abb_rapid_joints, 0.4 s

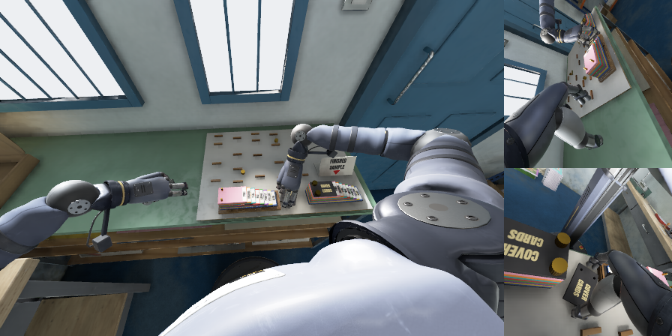R joints 50 67 -75 109 106 -81 -104, 327 -271 23, -1 1 -100, -75 66 1, 86, tips 15 -3 124, 24 97 125, 6 98 125, -10 41 63, -21 39 57. L joints 60 62 -77 124 81 -40 -46, 437 119 109, 38 -11 -92, 10 99 -8, 72, tips 15 -3 124, 24 -90 125, 6 -90 126, -10 -40 66, -21 -39 60. Torso joints 696. Base. Head -23 55. Camera 117 -28 596, 53 -22 -82, -39 -92 0
T_ROB_R: MoveAbsJ [50.4,66.7,-75.0,109.1,106.1,-81.1,-103.5], vmax, fine, tool0;
T_ROB_R: g_MoveTo 85.8;
T_ROB_R: Set_thumb [15.1,-3.5,124.4];
T_ROB_R: Set_index [23.7,96.8,125.4];
T_ROB_R: Set_middle [6.4,97.9,124.9];
T_ROB_R: Set_ring [-9.6,40.8,62.8];
T_ROB_R: Set_little [-21.3,39.5,56.8];
T_ROB_L: MoveAbsJ [59.9,61.5,-77.2,123.9,80.7,-40.5,-45.9], vmax, fine, tool0;
T_ROB_L: g_MoveTo 71.6;
T_ROB_L: Set_thumb [14.5,-3.1,124.4];
T_ROB_L: Set_index [23.8,-89.5,125.3];
T_ROB_L: Set_middle [6.1,-89.8,125.5];
T_ROB_L: Set_ring [-9.8,-40.1,65.8];
T_ROB_L: Set_little [-21.5,-38.7,59.7];
Set_torso [695.8];
Set_base [0.0,0.0,0.0];
Set_head [-22.9,54.9];

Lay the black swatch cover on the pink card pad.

T_ROB_R: MoveAbsJ [50.4,66.6,-75.0,108.9,106.3,-81.3,-103.7], vmax, fine, tool0;
T_ROB_R: g_MoveTo 78.7;
T_ROB_R: Set_thumb [15.0,1.4,124.4];
T_ROB_R: Set_index [23.7,91.8,125.4];
T_ROB_R: Set_middle [6.4,91.9,124.9];
T_ROB_R: Set_ring [-9.6,39.8,65.8];
T_ROB_R: Set_little [-21.3,39.5,59.8];
T_ROB_L: Set_thumb [14.6,-3.4,124.4];
T_ROB_L: Set_index [23.7,-89.6,125.3];
T_ROB_L: Set_middle [6.0,-89.9,125.5];
T_ROB_L: Set_ring [-9.8,-40.1,65.5];
T_ROB_L: Set_little [-21.3,-38.7,59.7];
